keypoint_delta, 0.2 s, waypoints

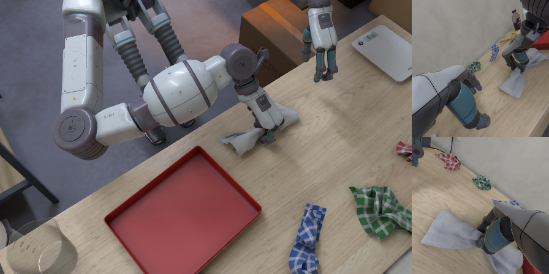R 169 913 545, 0 100 0, 61 0 -79, 0, tips 21 48 152, 31 66 154, 6 64 154. L 318 815 714, 4 99 -14, -27 14 95, 70, tips 21 -13 153, 30 -103 154, 5 -104 154. Base. Camera 1790, 0 87 50, 100 0 0

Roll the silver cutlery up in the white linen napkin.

R500500500500500500500500500t502513495i499491497m501496498 L500500500499501504501500496t500500500i500500500m500500500 B500500500
